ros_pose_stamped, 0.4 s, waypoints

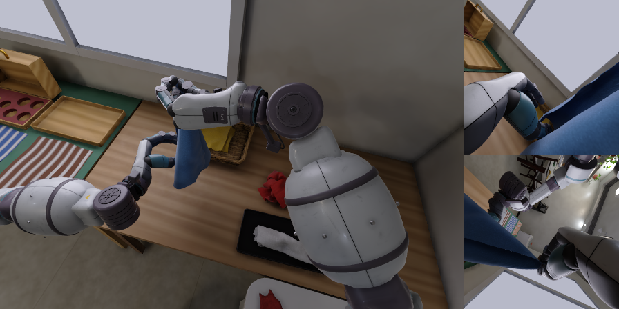R 741 66 464, 53 83 -20, -84 54 0, 0, tips 17 51 153, 30 61 155, 5 63 154. L 765 117 205, 85 -44 -28, -46 -89 0, 52, tips 22 -19 153, 29 -91 154, 6 -92 155. Base. Camera 441 -191 777, 54 22 -81, 46 -89 7
right_pose: {position: {x: 0.7410, y: 0.0660, z: 0.4639}, orientation: {x: -0.374, y: 0.679, z: 0.303, w: 0.554}}
right_gripper: {position: 0.0000}
right_thumb: {thumb_x: 0.0171, thumb_y: 0.0511, thumb_z: 0.1534}
right_index: {index_x: 0.0302, index_y: 0.0615, index_z: 0.1546}
right_middle: {middle_x: 0.0053, middle_y: 0.0630, middle_z: 0.1540}
left_pose: {position: {x: 0.7648, y: 0.1169, z: 0.2046}, orientation: {x: 0.779, y: -0.190, z: 0.581, w: 0.141}}
left_gripper: {position: 0.0521}
left_thumb: {thumb_x: 0.0216, thumb_y: -0.0188, thumb_z: 0.1535}
left_index: {index_x: 0.0294, index_y: -0.0909, index_z: 0.1545}
left_middle: {middle_x: 0.0059, middle_y: -0.0918, middle_z: 0.1545}
base: {forward: 0.0000, left: 0.0000, turn_left: 0.000}

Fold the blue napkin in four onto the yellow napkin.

right_pose: {position: {x: 0.7409, y: 0.0659, z: 0.4639}, orientation: {x: -0.374, y: 0.679, z: 0.303, w: 0.554}}
right_gripper: {position: 0.0002}
right_thumb: {thumb_x: 0.0231, thumb_y: 0.0683, thumb_z: 0.1476}
right_index: {index_x: 0.0291, index_y: 0.0513, index_z: 0.1507}
right_middle: {middle_x: 0.0058, middle_y: 0.0595, middle_z: 0.1524}
left_pose: {position: {x: 0.7621, y: 0.1143, z: 0.2030}, orientation: {x: 0.779, y: -0.190, z: 0.581, w: 0.141}}
left_gripper: {position: 0.0375}
left_thumb: {thumb_x: 0.0217, thumb_y: -0.0268, thumb_z: 0.1535}
left_index: {index_x: 0.0294, index_y: -0.0828, index_z: 0.1545}
left_middle: {middle_x: 0.0059, middle_y: -0.0837, middle_z: 0.1545}
base: {forward: 0.0001, left: 0.0000, turn_left: 0.000}
